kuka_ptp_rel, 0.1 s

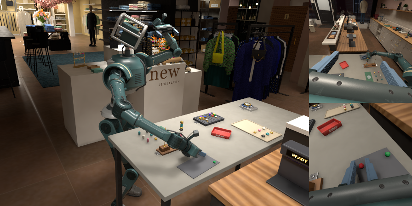R joints 64 61 -86 61 -28 40 -86, 605 -395 24, 61 57 -55, 69 -73 1, 24. L joints 107 40 -25 123 -84 89 38, 292 91 565, 61 -74 -29, -79 -60 -13, 110. Torso joints 427. Base. Camera 628 -1444 697, -25 90 -37, 96 28 3

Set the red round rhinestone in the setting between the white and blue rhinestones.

R: PTP_REL {A1 -0.04, A2 -0.15, A3 0.06, A4 -0.28, A5 0.04, A6 0.13, A7 -0.09}
